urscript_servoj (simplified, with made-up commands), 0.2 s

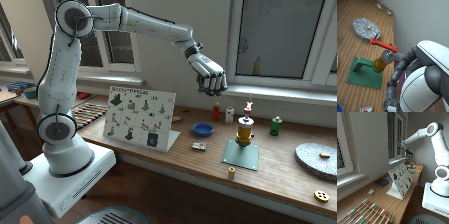R joints 33 18 89 -64 80 67, 498 -442 1074, -2 -3 -100, -31 -95 3, 4, tips 25 47 154, 26 82 156, 9 64 89, -15 61 80, -31 59 73. Torso joints 503. Base. Camera -248 -620 1397, 78 42 -46, 44 -90 -7
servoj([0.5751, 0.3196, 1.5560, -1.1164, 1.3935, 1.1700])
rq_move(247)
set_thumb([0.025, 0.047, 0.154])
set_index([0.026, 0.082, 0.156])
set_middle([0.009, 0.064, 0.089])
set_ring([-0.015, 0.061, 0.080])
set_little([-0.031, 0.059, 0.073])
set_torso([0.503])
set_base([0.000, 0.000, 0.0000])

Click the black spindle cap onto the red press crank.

servoj([0.6701, 0.3917, 1.4334, -1.1184, 1.4133, 1.1042])
rq_move(255)
set_thumb([0.028, 0.063, 0.147])
set_index([0.028, 0.067, 0.148])
set_ring([-0.015, 0.061, 0.079])
set_little([-0.030, 0.059, 0.073])
